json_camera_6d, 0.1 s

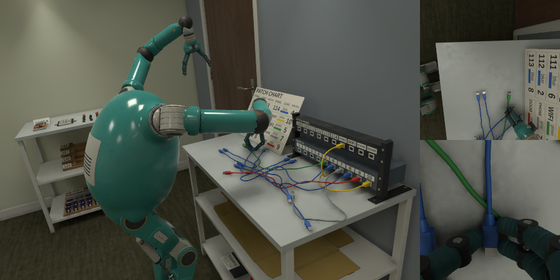R 228 39 1526, -6 89 45, -92 -22 31, 11, tips 0 -14 145, 12 14 147, -12 14 147. L -69 -386 1567, 23 85 47, 92 -35 19, 126, tips 0 75 145, 12 -74 147, -12 -74 147. Base. Camera 1413, -11 -93 -35
{"right": {"position": [0.228, 0.039, 1.526], "rotation": [-0.379, 0.397, -0.836, -0.923, -0.222, 0.314], "gripper": 0.011, "thumb": [0.000, -0.014, 0.145], "index": [0.012, 0.014, 0.147], "middle": [-0.012, 0.014, 0.147]}, "left": {"position": [-0.069, -0.386, 1.567], "rotation": [-0.330, -0.388, 0.861, 0.917, -0.349, 0.194], "gripper": 0.126, "thumb": [0.000, 0.075, 0.145], "index": [0.012, -0.074, 0.147], "middle": [-0.012, -0.074, 0.147]}, "base": [0.000, 0.000, 0.000]}

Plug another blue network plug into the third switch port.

{"right": {"position": [0.228, 0.040, 1.527], "rotation": [-0.379, 0.396, -0.836, -0.923, -0.225, 0.312], "gripper": 0.000, "thumb": [0.000, 0.014, 0.128], "index": [0.012, -0.011, 0.134], "middle": [-0.012, -0.010, 0.135]}, "left": {"position": [-0.069, -0.387, 1.567], "rotation": [-0.330, -0.388, 0.861, 0.917, -0.349, 0.194], "gripper": 0.126, "thumb": [0.000, 0.075, 0.145], "index": [0.012, -0.074, 0.147], "middle": [-0.012, -0.074, 0.147]}, "base": [0.000, 0.000, 0.000]}
